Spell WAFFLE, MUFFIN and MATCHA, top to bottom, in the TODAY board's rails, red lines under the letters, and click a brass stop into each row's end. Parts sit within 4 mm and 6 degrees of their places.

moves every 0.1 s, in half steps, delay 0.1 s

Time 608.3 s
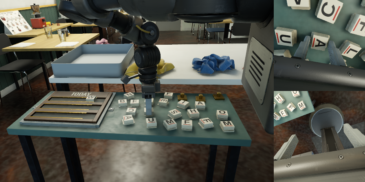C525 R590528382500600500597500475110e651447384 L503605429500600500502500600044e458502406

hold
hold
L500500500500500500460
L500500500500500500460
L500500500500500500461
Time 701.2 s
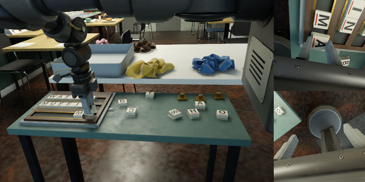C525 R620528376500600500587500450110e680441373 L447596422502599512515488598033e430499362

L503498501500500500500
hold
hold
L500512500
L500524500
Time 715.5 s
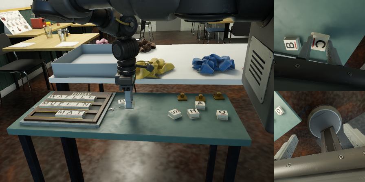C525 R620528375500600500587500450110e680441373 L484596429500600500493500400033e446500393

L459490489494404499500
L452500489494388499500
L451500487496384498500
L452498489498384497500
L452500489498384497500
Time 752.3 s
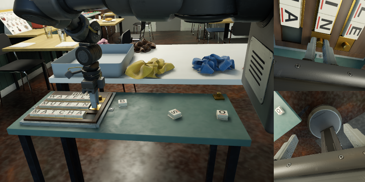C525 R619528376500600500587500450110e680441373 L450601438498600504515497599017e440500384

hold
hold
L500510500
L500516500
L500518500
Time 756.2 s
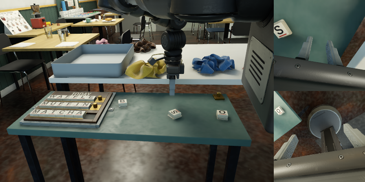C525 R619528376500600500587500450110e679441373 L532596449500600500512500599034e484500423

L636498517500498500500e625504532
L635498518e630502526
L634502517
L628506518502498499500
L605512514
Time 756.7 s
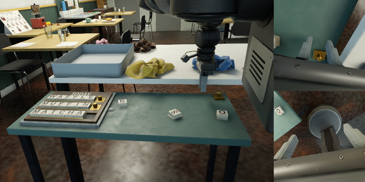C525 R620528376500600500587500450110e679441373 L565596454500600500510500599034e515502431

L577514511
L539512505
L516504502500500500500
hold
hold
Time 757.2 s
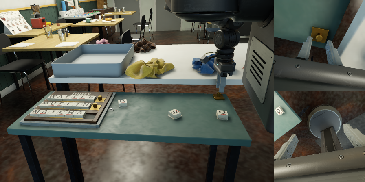C525 R620528376500600500587500450110e680441373 L582598456500600500509500600034e533505430

L498500501
L498514501500498500494
L496536501500494500500
L497544499500494500500
L497530499
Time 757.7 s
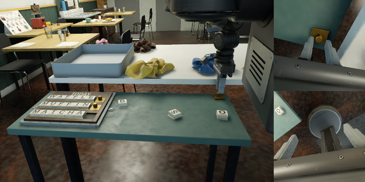C525 R620528375500600500587500450110e680441373 L582602456500600500507500600028e534509429

L500510500502498499472
hold
hold
hold
L498484501
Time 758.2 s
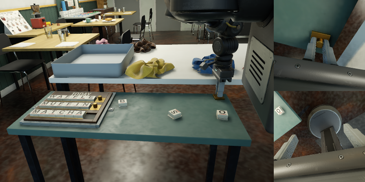C525 R620528376500600500587500450110e680441373 L582605456500600500506500600017e533510429

L494456499
L481438496e471452510
L459440489501502502500e453444509
L427458481e425450507
Re498500501 L397478472501502502500e397466501
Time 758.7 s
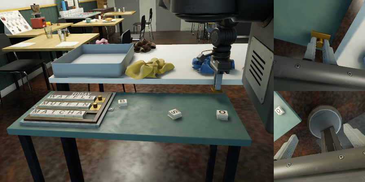C525 R620528376500600500587500450110e680441373 L576594455500600501506499600017e528502431

L372496467502502503500e379480495
L363502464502502503500
L361500465502502503500
L363498464502502503500
L363498464502502503500
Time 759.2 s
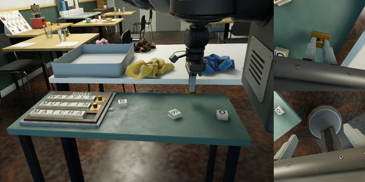C525 R619528376500600500587500450110e680441373 L545593447498600504508497600017e499497428

L362500462502504503500
L360500463502502503500e380490439
L360500463502502503500e386490430
L363500464502502503500e387500421
L366500465503502505500
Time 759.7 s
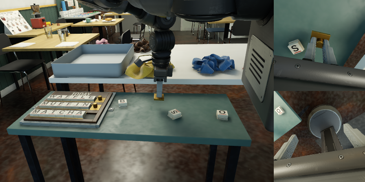C525 R619529376500600500587500450110e680441374 L511593438496600506510494599017e468495415

L363498464503502505500
L363498464504504502500
L363500464504502502500
L361500465504502502500
L364500466503502505500
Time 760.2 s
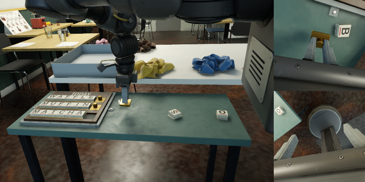C525 R619528376500600500587500450110e680441373 L478593429494599509513492599017e444497390

L366502465503502505500
L381506469505502504500
L404512475
L440512485
L474506493
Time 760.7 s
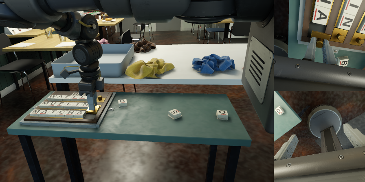C525 R619528375500600500587500450110e680441373 L448595422492599512514489598017e431499364

hold
hold
hold
hold
L500500500
L500506500
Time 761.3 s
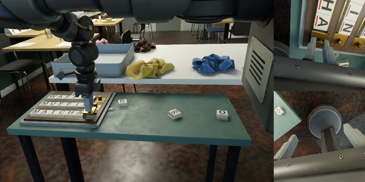C525 R619528376500600500587500450110e680441373 L447595422492599512514489598017e431499364

L499516498
L499522498
L499518498500502500500
L502510496
L504506492
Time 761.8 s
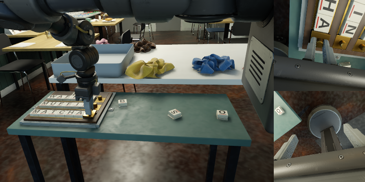C525 R619528376500600500587500450110e680441373 L447599422492599512515490598017e432500365

L504506492495500496500
L502510499486500490500
L500514500481500486500
L498512501482500488500
L498506501488500493500
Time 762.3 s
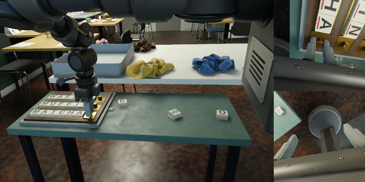C525 R619528376500600500587500450110e680441373 L447602421498600504515497599017e433500370

hold
L500504500
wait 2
L500510500
L500516500
L500518500
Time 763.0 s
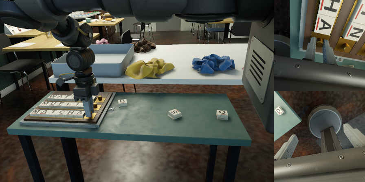C525 R620528375500600500587500450110e680441373 L447602421500600500515500599017e434500372

L500518500
L502514499
L502508499
L502502499
L502496499
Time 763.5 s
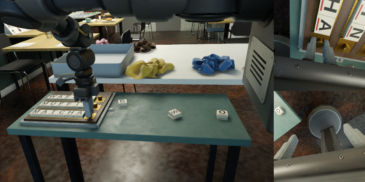C525 R620529375500600500587500450110e680441373 L447602421499600500514500599017e434500372

L502494499
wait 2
L502496499
L502498499500500500513
L502500499
hold
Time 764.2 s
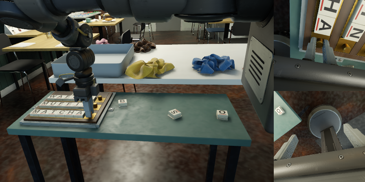C525 R619528376500600500587500450110e680441373 L447602421500600500514500599017e434500372

hold
L500496500
L500476500
L507452500500500500520
L524438501
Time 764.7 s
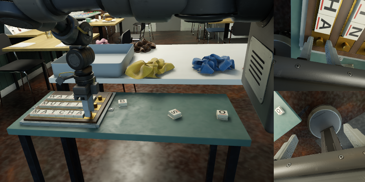C525 R619528376500600500587500450110e680441373 L447598422500600500514500599044e433499370

L547436502500500500536
L580440504
L607444505499500498540
Re500500500 L626452505499500498532e526478560
L633458505e534472573
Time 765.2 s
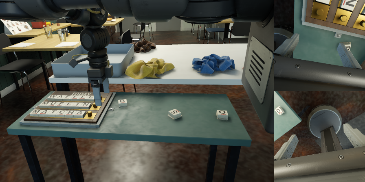C525 R619528376500600500587500450110e680441373 L464584422500600501514499599100e434498372

L629464505
L614474501
L572486500
L532496501
hold
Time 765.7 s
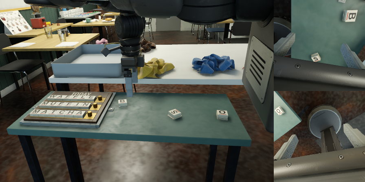C525 R620529376500600500587500450110e680441373 L490578423500600501514500599110e443492389

hold
hold
hold
hold
hold
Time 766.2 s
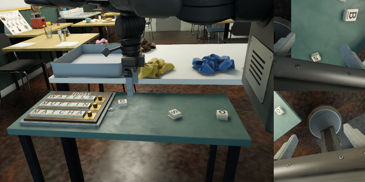C525 R620528376500600500587500450110e680441373 L490578423500600500514500599110e443492389

hold
hold
hold
hold
hold
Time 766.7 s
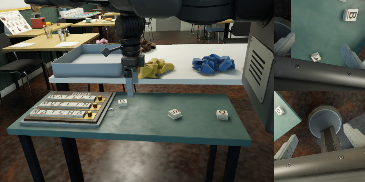C525 R620528376500600500587500450110e680441373 L490578423500600500514500599110e443492389

hold
hold
hold
hold
hold
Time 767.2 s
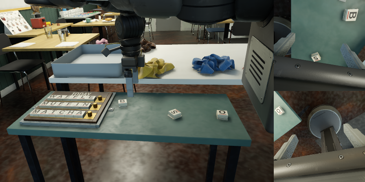C525 R620528376500600500587500450110e680441373 L490578423500600500514500599110e443492389

done
